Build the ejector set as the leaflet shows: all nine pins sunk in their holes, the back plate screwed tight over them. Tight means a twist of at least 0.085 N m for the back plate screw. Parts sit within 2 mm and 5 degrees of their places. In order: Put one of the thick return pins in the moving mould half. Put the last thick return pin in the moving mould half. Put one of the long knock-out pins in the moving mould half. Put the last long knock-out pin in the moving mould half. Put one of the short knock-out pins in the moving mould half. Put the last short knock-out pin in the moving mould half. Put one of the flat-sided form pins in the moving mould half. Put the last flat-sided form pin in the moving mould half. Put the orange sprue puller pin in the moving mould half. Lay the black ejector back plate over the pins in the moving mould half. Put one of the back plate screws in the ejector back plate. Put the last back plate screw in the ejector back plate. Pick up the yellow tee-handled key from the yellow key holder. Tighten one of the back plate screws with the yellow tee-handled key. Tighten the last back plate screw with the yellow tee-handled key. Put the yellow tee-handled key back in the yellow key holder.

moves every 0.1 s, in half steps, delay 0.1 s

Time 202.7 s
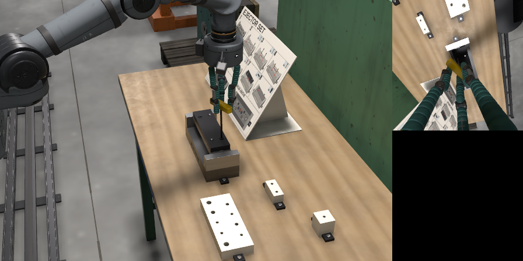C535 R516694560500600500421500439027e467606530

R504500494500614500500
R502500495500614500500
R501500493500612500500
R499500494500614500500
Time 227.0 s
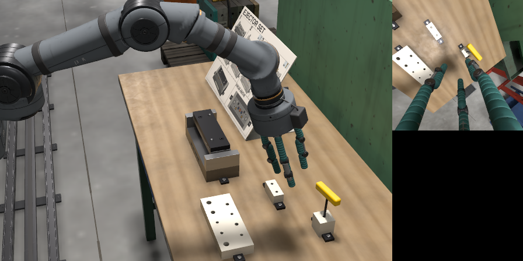C535 R552696491530596502587472540057e476603486

done
